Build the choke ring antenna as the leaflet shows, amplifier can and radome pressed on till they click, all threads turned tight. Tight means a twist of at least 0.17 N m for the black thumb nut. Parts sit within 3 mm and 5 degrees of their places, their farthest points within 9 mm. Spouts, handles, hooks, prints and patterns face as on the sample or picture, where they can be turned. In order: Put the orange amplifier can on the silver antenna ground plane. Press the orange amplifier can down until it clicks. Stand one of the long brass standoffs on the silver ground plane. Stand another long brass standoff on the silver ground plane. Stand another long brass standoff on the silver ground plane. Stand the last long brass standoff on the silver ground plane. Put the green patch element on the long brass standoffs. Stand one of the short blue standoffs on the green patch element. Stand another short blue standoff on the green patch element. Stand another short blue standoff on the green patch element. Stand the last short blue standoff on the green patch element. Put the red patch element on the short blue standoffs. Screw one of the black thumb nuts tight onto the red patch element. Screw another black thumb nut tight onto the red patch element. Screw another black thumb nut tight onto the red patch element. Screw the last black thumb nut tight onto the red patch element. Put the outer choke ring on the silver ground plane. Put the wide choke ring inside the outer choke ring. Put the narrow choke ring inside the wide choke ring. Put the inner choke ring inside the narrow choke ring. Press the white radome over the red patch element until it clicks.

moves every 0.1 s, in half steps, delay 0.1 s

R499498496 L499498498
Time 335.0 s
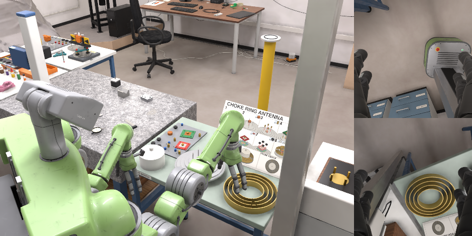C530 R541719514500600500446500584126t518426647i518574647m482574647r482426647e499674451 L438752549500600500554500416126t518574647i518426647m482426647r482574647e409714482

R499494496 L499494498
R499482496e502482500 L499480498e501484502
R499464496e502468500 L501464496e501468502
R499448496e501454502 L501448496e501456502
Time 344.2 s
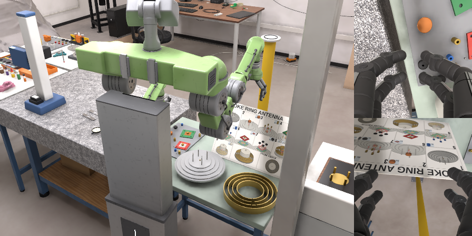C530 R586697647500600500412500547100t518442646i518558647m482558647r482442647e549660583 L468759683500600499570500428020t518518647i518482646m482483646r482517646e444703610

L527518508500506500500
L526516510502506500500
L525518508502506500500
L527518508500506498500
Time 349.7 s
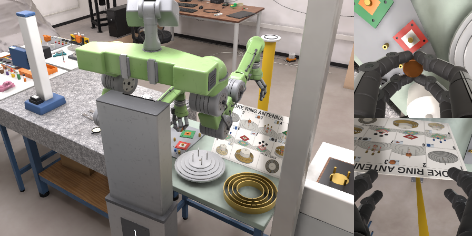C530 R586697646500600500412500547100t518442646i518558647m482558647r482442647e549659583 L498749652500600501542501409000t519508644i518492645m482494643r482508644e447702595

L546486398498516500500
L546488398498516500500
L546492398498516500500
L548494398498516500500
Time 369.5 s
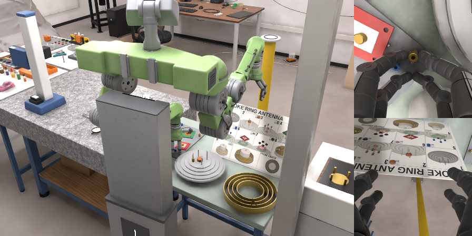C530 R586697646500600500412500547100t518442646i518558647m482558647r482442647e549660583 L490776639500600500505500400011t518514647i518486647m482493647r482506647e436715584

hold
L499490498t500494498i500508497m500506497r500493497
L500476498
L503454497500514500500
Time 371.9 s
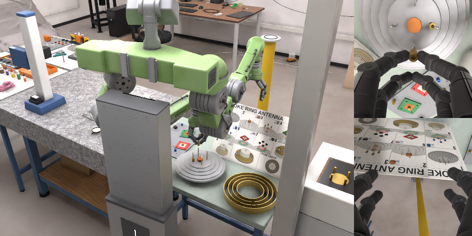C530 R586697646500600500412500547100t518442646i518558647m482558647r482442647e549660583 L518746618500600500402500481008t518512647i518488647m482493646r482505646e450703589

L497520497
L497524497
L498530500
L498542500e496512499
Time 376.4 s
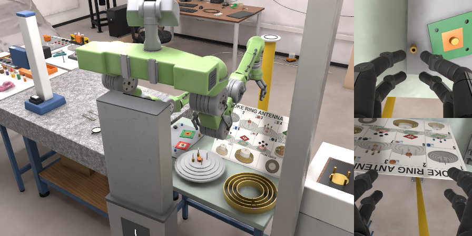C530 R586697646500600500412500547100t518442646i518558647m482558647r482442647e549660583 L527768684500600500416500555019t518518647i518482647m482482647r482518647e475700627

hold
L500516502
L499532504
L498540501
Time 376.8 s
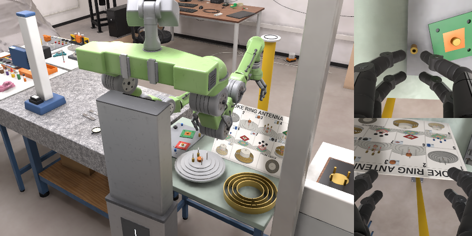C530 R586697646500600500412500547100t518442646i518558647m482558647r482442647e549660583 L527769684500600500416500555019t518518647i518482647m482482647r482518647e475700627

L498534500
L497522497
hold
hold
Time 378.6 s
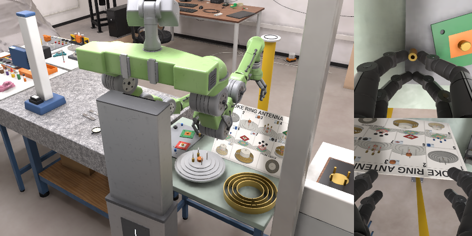C530 R586697646500600500412500547100t518442646i518558647m482558647r482442647e549660583 L527776685500600500416500555010t518512647i518486647m482493647r482506647e476700628

L497474497t500494498i500509497m500506497r500494497
L498452489500506500500
L501432478500514500500
L502424457500522500500
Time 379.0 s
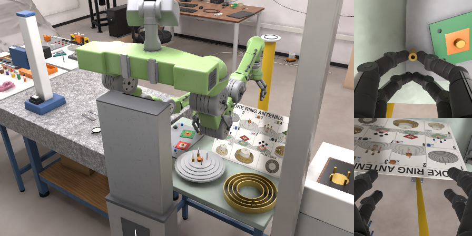C530 R586697646500600500412500547100t518442646i518558647m482558647r482442647e549660583 L527771684500600500417500556008t518511647i518487647m482493646r482505646e475701627

L503424435500526500500
L505432417498528500500
L507442407498528501500
L509452401498528501500
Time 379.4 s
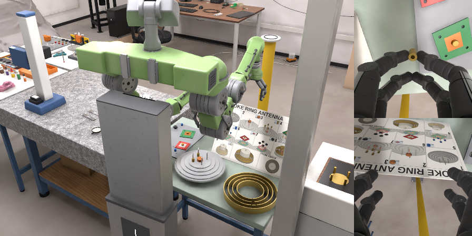C530 R586697646500600500412500547100t518442646i518558647m482558647r482442647e549660583 L528757673501600501428500569008t518511647i518487647m482493646r482505646e472703618

L508462397498530501500
L508468395498530501500
L506474395500530502500
L507478391498528500500
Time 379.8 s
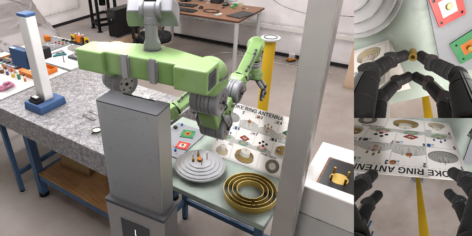C530 R586697646500600500412500547100t518442646i518558647m482558647r482442647e549660583 L530748653500600501443500582008t518511647i518487647m482493646r482505646e469704607

L507484391498528500500
L509488391498530501500
L509494391498530501500
L508496395498528501500
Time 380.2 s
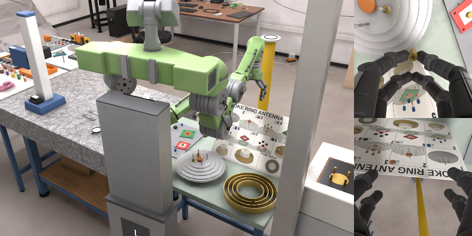C530 R586697646500600500412500547100t518442646i518558647m482558647r482442647e549660583 L532744631500600501461499592008t518511647i518487647m482493646r482505646e465704597

L507498401498526500500
L504500421498520500500e491490475
Re501502502 L503500443498514500500e493486484
L501500467498508500500
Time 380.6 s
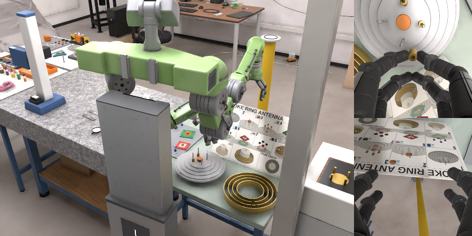C530 R586697646500600500412500547100t518442646i518558647m482558647r482442647e549660583 L533744613500600501477499597008t518511647i518487647m482493646r482505646e462704590

hold
L497500497
hold
hold
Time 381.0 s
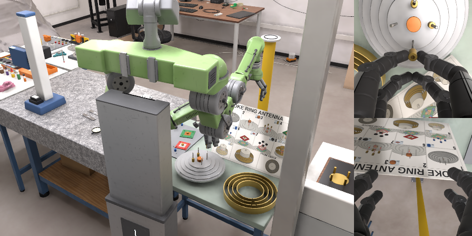C530 R586697646500600500412500547100t518442646i518558647m482558647r482442647e549660583 L534744608500600500482500598008t518511647i518487647m482493646r482505646e461702589

L499498498
L499500498
L499510498
L496522499
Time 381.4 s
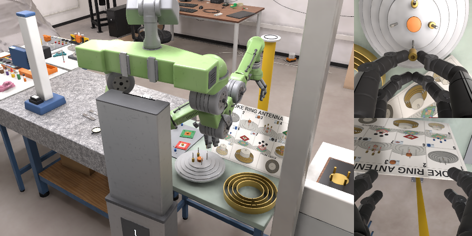C530 R586697646500600500412500547100t518442646i518558647m482558647r482442647e549660583 L534745607500600500481500598008t518511647i518487647m482493646r482505646e461702589

L496524499
L498520500
L498524500
L498532500
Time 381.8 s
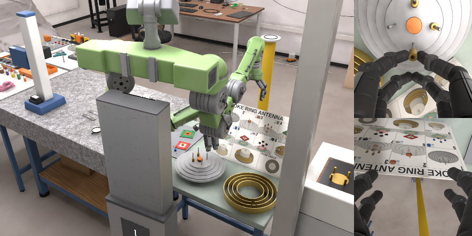C530 R586697646500600500412500547100t518442646i518558647m482558647r482442647e549660583 L534749608500600500481500598008t518511647i518487647m482493646r482505646e461705589

L497542497
L496546499
L496544499
L498534500
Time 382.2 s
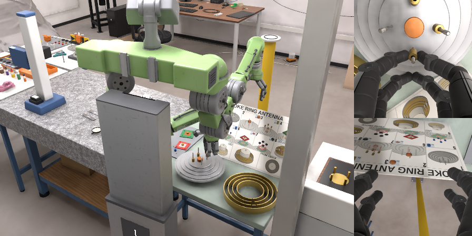C530 R586697646500600500412500547100t518442646i518558647m482558647r482442647e549660583 L533758608500600500481500598008t518511647i518488647m482493646r482505646e460708589

L499518498
hold
hold
hold
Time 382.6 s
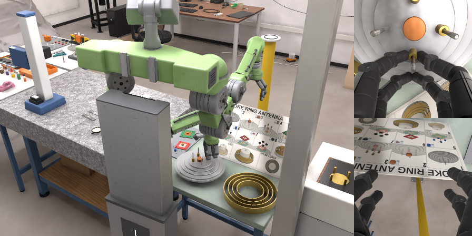C530 R586697646500600500412500547100t518442646i518558647m482558647r482442647e549660583 L534762607500600500481500598008t518511647i518488647m482493646r482505646e459710588

L498500500
hold
Lt500497499i500504499m500503499r500497499
Lt500501500i500501500m500501500r500499500
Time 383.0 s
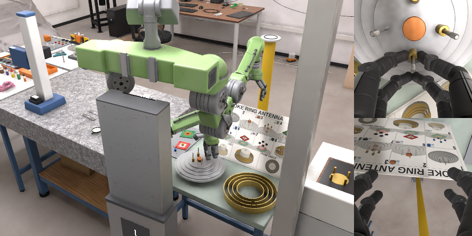C530 R586697646500600500412500547100t518442646i518558647m482558647r482442647e549660583 L534762608500600500482500598008t518511647i518488647m482493646r482505646e459710588

Li500499500m500499500r500501500
Lt500502500i500498500m500498500r500502500
Lt500502500i500498500m500498500r500502500
Lt500503500i500497500m500497500r500503500
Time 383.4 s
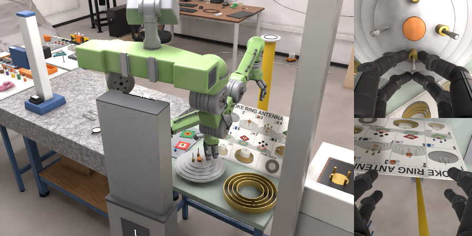C530 R586697646500600500412500547100t518442646i518558647m482558647r482442647e549660583 L534762608500600500481500598011t518513647i518486648m482492646r482507646e459710588

Lt500505499i500495499m500492500r500510500
Li500497499m500492500
hold
Lr500504500
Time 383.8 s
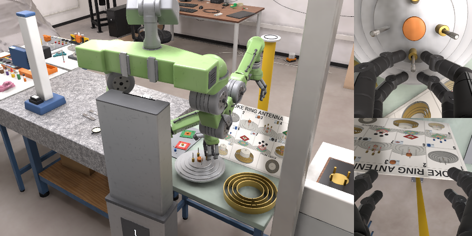C530 R586697646500600500412500547100t518442646i518558647m482558647r482442647e549660583 L534762608500600500481500598020t518518646i518482647m482484646r482515646e459710588

L496488499
L496472499t500499500
L499452498
L498434500
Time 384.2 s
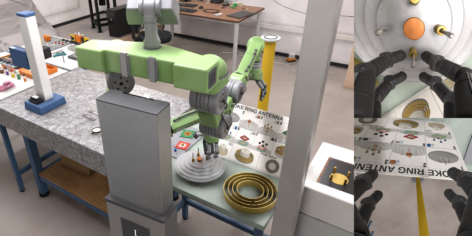C530 R586697646500600500412500547100t518442646i518558647m482558647r482442647e549660583 L533758608501600500482500598020t518518646i518482647m482483646r482518646e459709588

L491436510
L479456528500498502500
L463478551500496502500
L448490574500494500500
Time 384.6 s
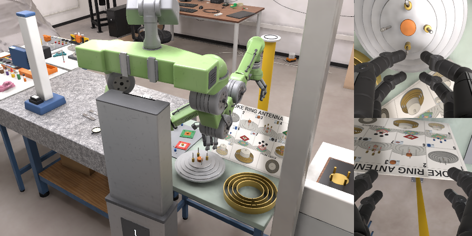C530 R586697646500600500412500547100t518442646i518558647m482558647r482442647e549660583 L531748611500600500481500598020t518518646i518482647m482483646r482518646e460704589

L436496588500492500500
L430502590502490500500
L424508587502490500500e472516514
L421514582502492500500e473520512
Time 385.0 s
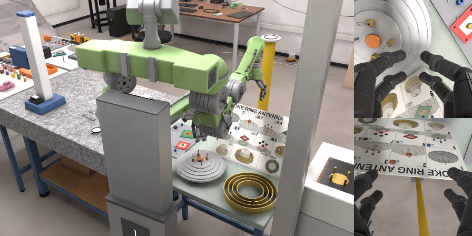C530 R586697646500600500412500547100t518442646i518558647m482558647r482442647e549660583 L519747629501600500475501597020t518518646i518482647m482483646r482518646e454705592

L416520579501492502500
L415522575501490502500
L412530568502490500500
L412538562502492500500
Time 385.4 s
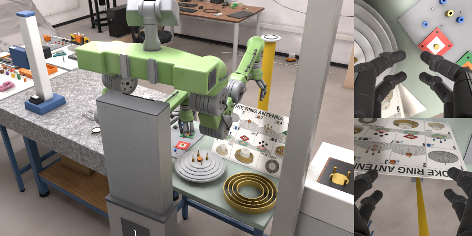C530 R586697646500600500412500547100t518442646i518558647m482558647r482442647e549660583 L502752645500600499469501595020t518518646i518482647m482483646r482518646e448708594

L417548555502492500500
L427558547502492500500
L447556533502492500500
L469548517
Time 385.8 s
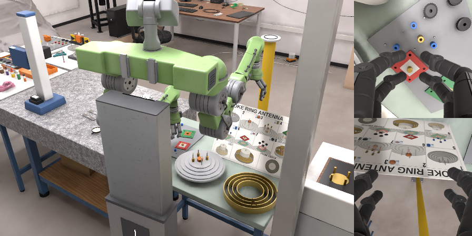C530 R585697646500600500412500547100t518442646i518558647m482558647r482442647e549660583 L486762656501600499463501593020t518518646i518482647m482483646r482518646e443714594

L488530506
L498514500
L500502498
hold
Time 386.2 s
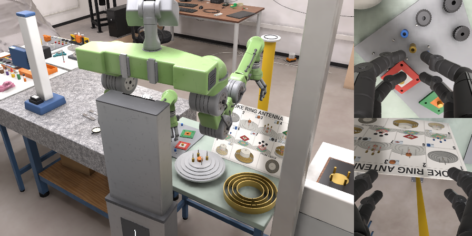C530 R586697646500600500412500547100t518442646i518558647m482558647r482442647e549660583 L483768658500600500462500593020t518518646i518482647m482483646r482518646e442716593

hold
L499516498
L500532498
L500540498
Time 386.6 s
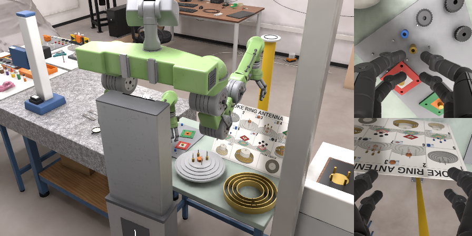C530 R586697646500600500412500547100t518442646i518558647m482558647r482442647e549660583 L483770658500600500462500593020t518518646i518482647m482483646r482518646e442717593

L500534498500498500500
L499522498
hold
hold
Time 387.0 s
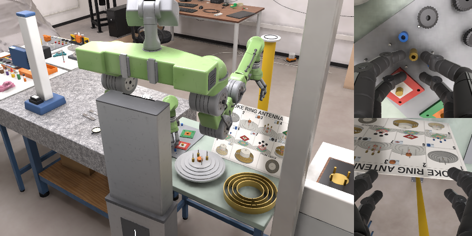C530 R586697646500600500412500547100t518442646i518558647m482558647r482442647e549660583 L484776658500600500461500592020t518518646i518482647m482483646r482518646e442718593

hold
Lt500496500i500505500m500504500r500496500
hold
Lt500496500i500505500m500504500r500496500
Lt501496500i500505500m500504500r500496500
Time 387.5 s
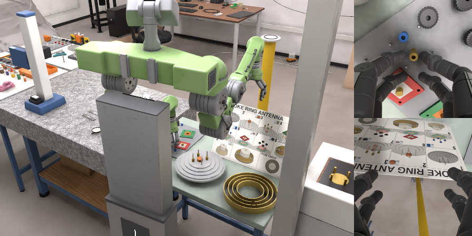C530 R586697646500600500412500547100t518442646i518558647m482558647r482442647e549660583 L484776658500600500461500592014t518515646i518485647m482485646r482516646e442718593

Lt501496500i500505500m500504500r500496500
Lt500501500i500501500m500504500r500496500
Lm500504500r500496500
Li500500499m500504500r500496500
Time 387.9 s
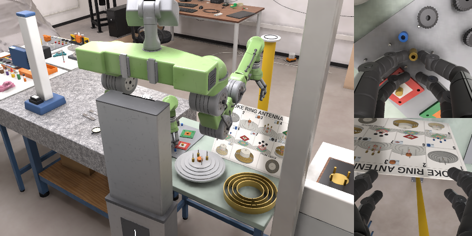C530 R586697646500600500412500547100t518442646i518558647m482558647r482442647e549660583 L484776658500600500461500592009t519513647i518487647m482489646r482511646e442718593

Lm500504500r500496500
Lm500504500r500495500
Lt500498499i500503499m500502499r500498499
Lt500495498i500508497m500506497r500494497
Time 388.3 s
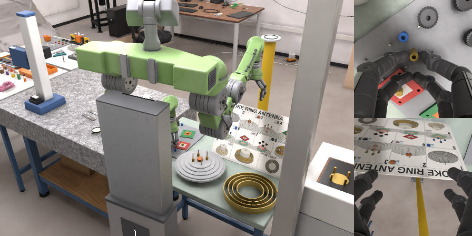C530 R586697646500600500412500547100t518442646i518558647m482558647r482442647e549660583 L484776658500600500461500592011t518514646i518487647m482493647r482507647e442718593

L499488498
L499470498
L505448489500514500500i500506498
L515426473500538500500e504486499
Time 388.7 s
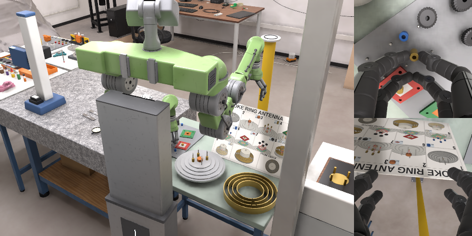C530 R586697646500600500412500547100t518442646i518558647m482558647r482442647e549660583 L484773658500600500461500592008t518513646i518489646m482494646r482506646e442718593

L528416451500558500500e504486493
L539418431500568500500
L548432417500572500500
L552444409498572501500
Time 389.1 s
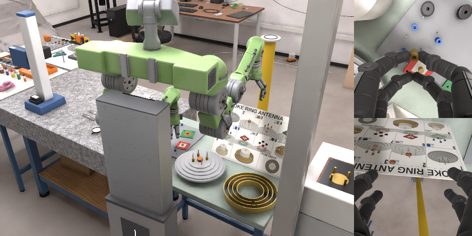C530 R586697646500600500412500547100t518442646i518558647m482558647r482442647e549660583 L489758649500600501495499600008t518513646i518489646m482494646r482506646e441715590

L555456404498572501500
L558464401498572500500
L559472399498572500500
L559476397498572500500
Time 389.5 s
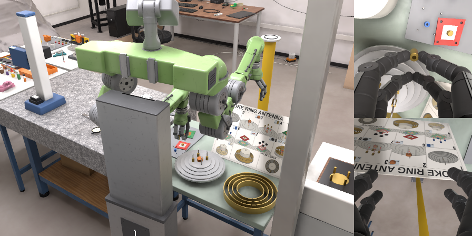C530 R586697646500600500412500547100t518442646i518558647m482558647r482442647e549660583 L500748630500600501544499590008t518513646i518489646m482494646r482506646e441711587

L560482395498572500500
L560488395498570500500
L559492399498568500500
L555496404498566500500
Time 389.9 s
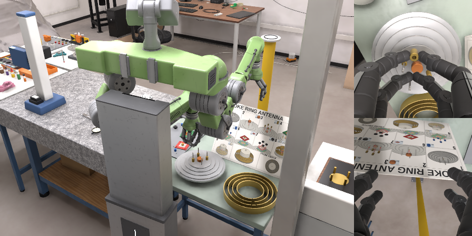C530 R586697646500600500412500547100t518442646i518558647m482558647r482442647e549660583 L511745612500600501578499562008t518513646i518489646m482494646r482506646e444709585

L546498418498556500500
L533500440498540500500
L519500463498524500500
hold
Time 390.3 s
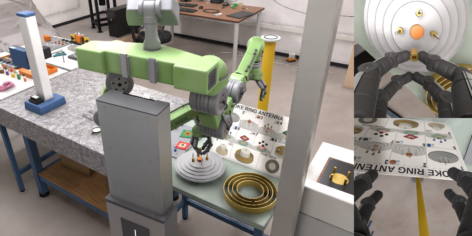C530 R586697646500600500412500547100t518442646i518558647m482558647r482442647e549660583 L522744594499600501597500522008t518513646i518489646m482494646r482506646e450708584

hold
hold
hold
hold
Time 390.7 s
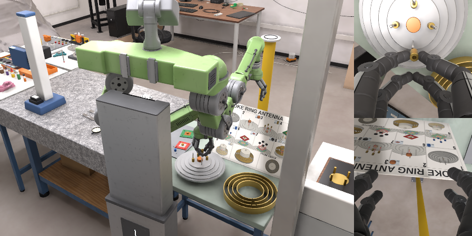C530 R586697646500600500412500547100t518442646i518558647m482558647r482442647e549660583 L523744592500600500598500518008t518513646i518489646m482494646r482506646e451708584

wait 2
L496512499
L494524499e494512501
L494526499e492510500
L496522499e494506501
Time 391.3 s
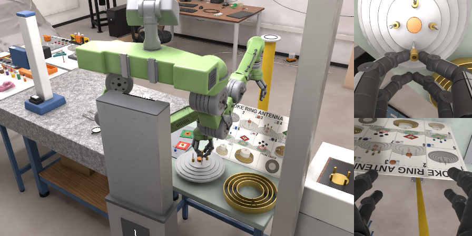C530 R586697646500600500412500547100t518442646i518558647m482558647r482442647e549660583 L523747592500600500598500518008t518513646i518489646m482494646r482506646e450710584

L498524500e492506500
L498532500
L499542498
L499548498
